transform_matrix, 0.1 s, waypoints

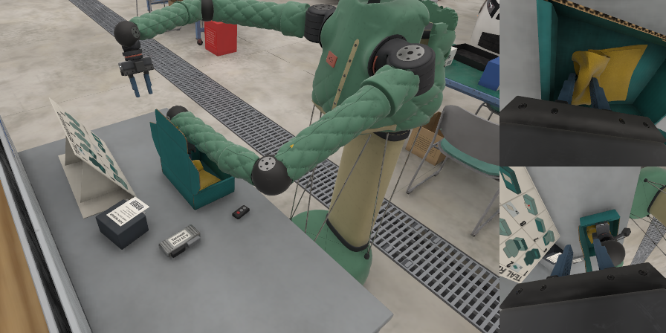R 811 -298 305, -6 34 -94, -98 -20 -1, 39. L 709 -143 35, -4 21 -98, -19 96 21, 28. Base. Camera 989 959 939, -35 -69 -63, -90 43 4
right matrix: 0.189 -0.980 -0.064 0.811 -0.919 -0.200 0.339 -0.298 -0.345 -0.005 -0.939 0.305; gripper: 0.039
left matrix: -0.981 -0.192 -0.040 0.709 -0.196 0.958 0.208 -0.143 -0.002 0.212 -0.977 0.035; gripper: 0.028
base: 0.000 0.000 0.000

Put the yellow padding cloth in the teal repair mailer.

right matrix: 0.175 -0.982 -0.067 0.811 -0.922 -0.187 0.338 -0.298 -0.345 0.002 -0.939 0.305
left matrix: -0.980 -0.192 -0.046 0.707 -0.198 0.957 0.211 -0.140 0.004 0.216 -0.976 0.054
base: 0.000 0.001 0.000
